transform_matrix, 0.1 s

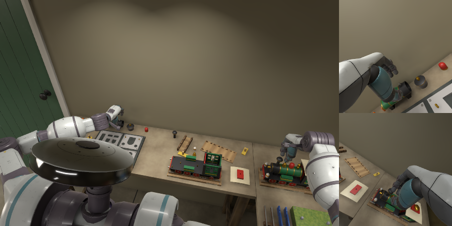R 600 -682 256, 0 0 -100, 100 1 0, 13, tips 22 41 153, 34 75 155, 9 74 154. L 825 269 117, 44 12 -89, -90 6 -43, 55, tips 21 -20 153, 33 -96 154, 9 -96 154. Base. Camera -212 -284 1115, 75 15 -64, 21 -98 1
right matrix: -0.010 1.000 0.001 0.600 1.000 0.010 -0.001 -0.682 -0.001 0.001 -1.000 0.256; gripper: 0.013; thumb: 0.022 0.041 0.153; index: 0.034 0.075 0.155; middle: 0.009 0.074 0.154
left matrix: 0.000 -0.899 0.438 0.825 -0.991 0.060 0.122 0.269 -0.136 -0.434 -0.890 0.117; gripper: 0.055; thumb: 0.021 -0.020 0.153; index: 0.033 -0.096 0.154; middle: 0.009 -0.096 0.154
base: 0.000 0.000 0.000

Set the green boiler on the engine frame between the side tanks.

right matrix: -0.010 1.000 0.000 0.600 1.000 0.010 -0.002 -0.681 -0.002 0.000 -1.000 0.256; thumb: 0.021 0.041 0.153; index: 0.034 0.074 0.155
left matrix: 0.048 -0.885 0.463 0.832 -0.991 0.017 0.135 0.286 -0.128 -0.465 -0.876 0.099; thumb: 0.022 -0.020 0.153; index: 0.033 -0.095 0.154; middle: 0.009 -0.095 0.154
